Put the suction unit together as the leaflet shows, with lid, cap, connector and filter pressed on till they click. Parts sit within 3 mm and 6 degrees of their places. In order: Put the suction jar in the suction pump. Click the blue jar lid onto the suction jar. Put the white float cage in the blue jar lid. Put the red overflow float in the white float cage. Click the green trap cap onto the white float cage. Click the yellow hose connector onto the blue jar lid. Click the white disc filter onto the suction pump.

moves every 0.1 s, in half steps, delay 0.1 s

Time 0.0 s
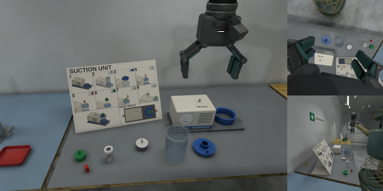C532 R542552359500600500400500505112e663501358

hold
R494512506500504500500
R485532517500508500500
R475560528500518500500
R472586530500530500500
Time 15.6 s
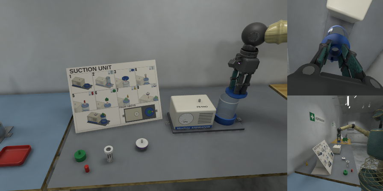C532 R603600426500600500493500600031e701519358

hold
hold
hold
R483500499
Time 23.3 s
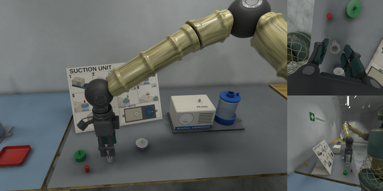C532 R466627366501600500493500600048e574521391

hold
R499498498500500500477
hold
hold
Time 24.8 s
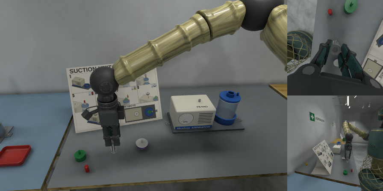C532 R473616369500600500493500600030e584515392

R591446539500500500500
R595452541e606476511
R598454542499500498500e609482507
R599458544
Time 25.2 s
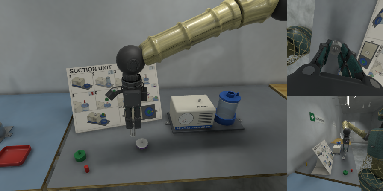C532 R490605376499600501493499600030e606509395

R602462544
R602464544
R601466543
R599468544
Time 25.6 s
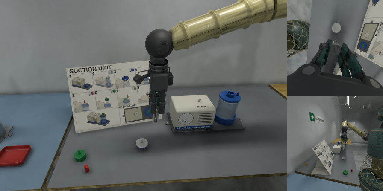C532 R514595388499600500493500600030e631508397

R602470544
R602472544
R602474544
R602476544
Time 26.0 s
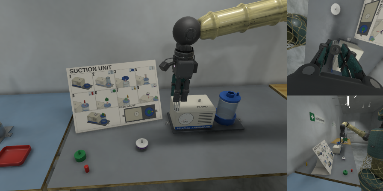C532 R535589397499600500493500600030e655512396

R603478546
R603480546
R604484545
R604488545
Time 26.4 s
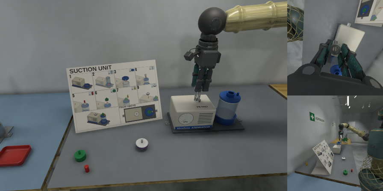C532 R554584406499600500493500600030e677520392

R606492547
R604494548
R603500546
R599504544
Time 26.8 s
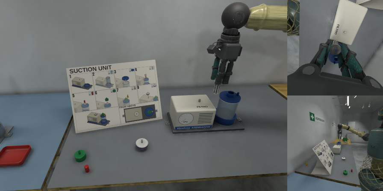C532 R579581418499600500493500600030e696533388

R582508536
R558510525
R529508512
R509502504
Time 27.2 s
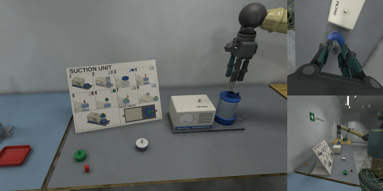C532 R597583425500600500493500600030e708546384

hold
hold
hold
hold
R497498499
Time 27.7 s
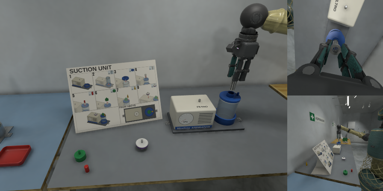C532 R598583426500600500493500600030e709547384

R496498500
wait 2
R499498498
hold
R500504500
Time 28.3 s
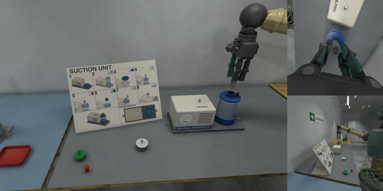C532 R598583426500600500493500600030e709546384

R503514501
R504522500
R502522499
R499528498
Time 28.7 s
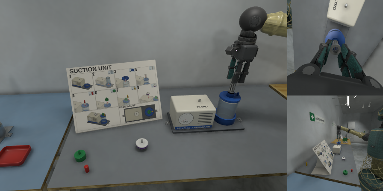C532 R598586426500600500493500600030e709548384

R499538498
R499548498
R499550498
R499542498
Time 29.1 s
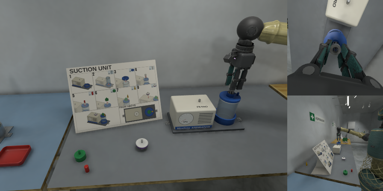C532 R598595426501600500493500600030e710551384

R500528500
R499516498
hold
hold
